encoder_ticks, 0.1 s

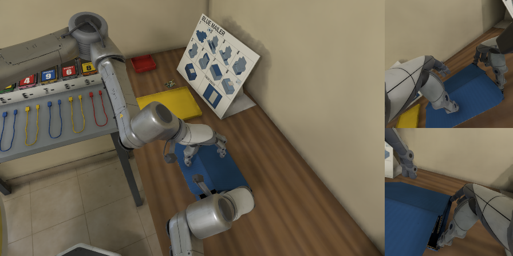R joints 40 51 -57 116 25 -63 95, 645 -145 87, 8 42 -91, 98 -19 -1, 74, tips 9 -12 132, 16 110 135, 7 47 80, -11 44 71. L joints 85 36 -93 115 36 -75 102, 629 -34 170, 11 -2 -99, -98 15 -11, 85, tips 10 -1 134, 26 -102 135, 7 -102 135, -11 -43 71. Torso joints 708. Base. Camera 372 -407 795, 34 59 -74, 86 -50 -1
2502,2627,1398,3372,2336,1334,3124,74,9,-12,132,16,110,135,7,47,80,-11,44,71,3016,2461,989,3359,2462,1197,3213,85,10,-1,134,26,-102,135,7,-102,135,-11,-43,71,708,0,0,2048

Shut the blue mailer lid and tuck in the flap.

2496,2620,1392,3362,2328,1338,3125,59,10,-5,134,14,98,137,6,47,80,-11,44,71,3082,2491,1031,3380,2653,1200,3152,85,10,0,134,26,-102,136,7,-102,135,-11,-43,71,706,0,0,2048
